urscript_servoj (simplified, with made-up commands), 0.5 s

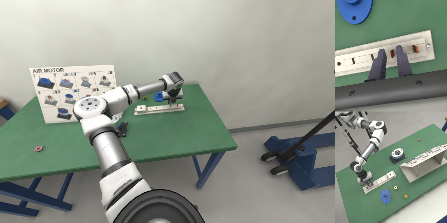R joints -34 98 93 96 105 75 -65, 850 -132 59, 42 0 -91, -2 -100 0, 19. Torso joints 601. Camera 252 -13 547, 72 -12 -69, -16 -99 0
servoj([-0.5924, 1.7173, 1.6241, 1.6818, 1.8240, 1.3035, -1.1287])
rq_move(210)
set_torso([0.601])

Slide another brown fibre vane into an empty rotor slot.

servoj([-0.5881, 1.7090, 1.6324, 1.6734, 1.8338, 1.2950, -1.1276])
rq_move(254)
